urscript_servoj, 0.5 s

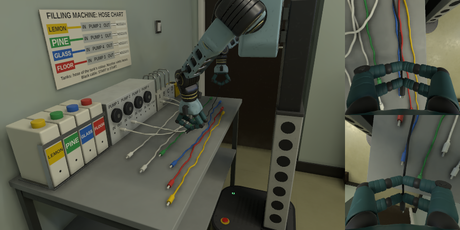R joints 43 88 -83 131 68 -57 31, 273 -290 90, -4 15 -99, 97 26 0, 0, tips 19 -5 109, 19 6 109, -19 7 107, -19 -7 107. L joints 47 101 -94 132 72 -47 26, 236 345 89, -2 -16 -99, -99 14 0, 0, tips 19 4 107, 19 -5 107, -19 -6 108, -19 7 108. Torso joints 803. Base. Camera -59 1178 501, 39 -85 -37, -92 -40 -5
servoj([0.7467, 1.5347, -1.4567, 2.2842, 1.1919, -0.9927, 0.5441]) # right
rq_move(255) # right
set_thumb([0.019, -0.005, 0.109]) # right
set_index([0.019, 0.006, 0.109]) # right
set_middle([-0.019, 0.007, 0.107]) # right
set_ring([-0.019, -0.007, 0.107]) # right
servoj([0.8151, 1.7653, -1.6321, 2.2999, 1.2508, -0.8190, 0.4510]) # left
rq_move(255) # left
set_thumb([0.019, 0.004, 0.107]) # left
set_index([0.019, -0.005, 0.107]) # left
set_middle([-0.019, -0.006, 0.108]) # left
set_ring([-0.019, 0.007, 0.108]) # left
set_torso([0.803])
set_base([0.000, 0.000, 0.0000])

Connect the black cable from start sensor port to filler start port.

servoj([0.8870, 1.3266, -1.3175, 2.0175, 1.3976, -1.2400, 0.1736]) # right
set_thumb([0.019, 0.011, 0.093]) # right
set_index([0.019, -0.015, 0.085]) # right
set_middle([-0.019, -0.011, 0.088]) # right
set_ring([-0.019, 0.011, 0.089]) # right
servoj([0.9553, 1.3678, -1.4179, 2.0709, 1.3996, -1.1898, 0.2744]) # left
rq_move(254) # left
set_thumb([0.019, -0.009, 0.095]) # left
set_index([0.019, 0.014, 0.087]) # left
set_middle([-0.019, 0.013, 0.087]) # left
set_ring([-0.019, -0.012, 0.087]) # left
set_base([0.000, 0.000, 0.0001])
